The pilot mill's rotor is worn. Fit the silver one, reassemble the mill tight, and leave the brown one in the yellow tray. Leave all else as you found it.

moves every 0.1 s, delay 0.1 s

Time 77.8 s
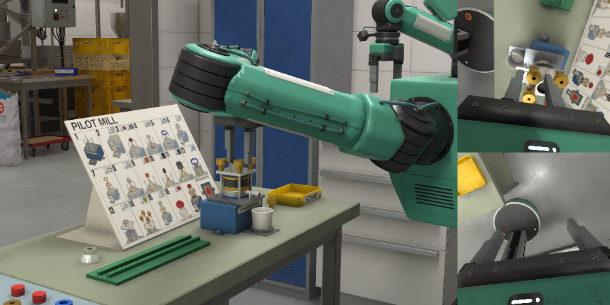C510 R609533712499600500569501572110e691513738 L504566617500600500421500561036e488513525

L500500499500558500500
L500500499500559500500e498505502
L501499499500558500500
L501499499500558500500
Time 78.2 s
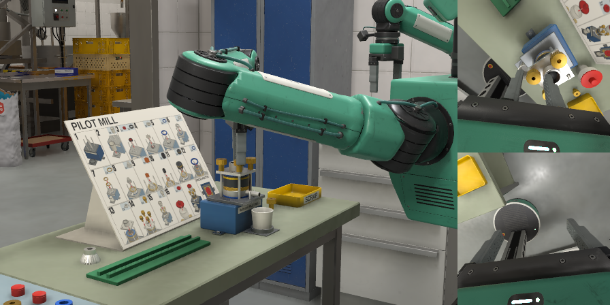C510 R608533712499600500569501572110e691513738 L504566617500600500495500600036e487516525

L501500499500558500500e498504502
L500500499500558500500
L501499499500558500500
L501499499500558500500e498505502
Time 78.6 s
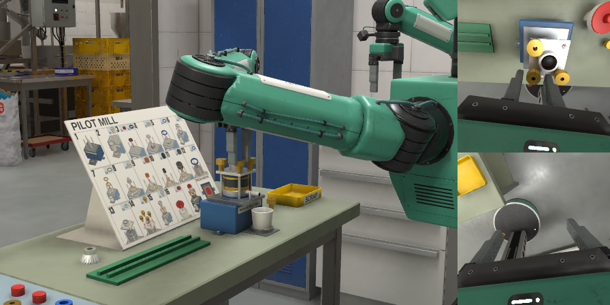C510 R609533712499600500569501572110e691513738 L504566617500600500574500567036e487518525

L501499500501558500500
L501499500501558500500
L501499499500558500500e498504502
L500499499500559501500
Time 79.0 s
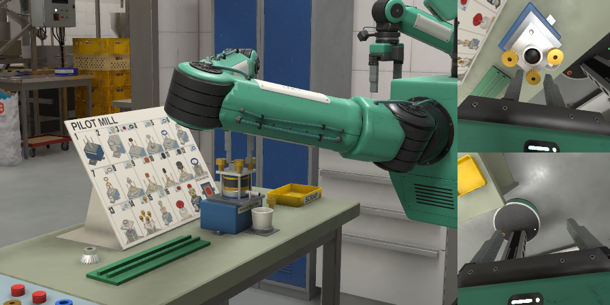C510 R609533712499600500569501572110e691513738 L504566617500600500599500486036e486521526

L500499499500559501500
L501500499500558500500e499503503
L501500500500558500500
L501499500501558500500
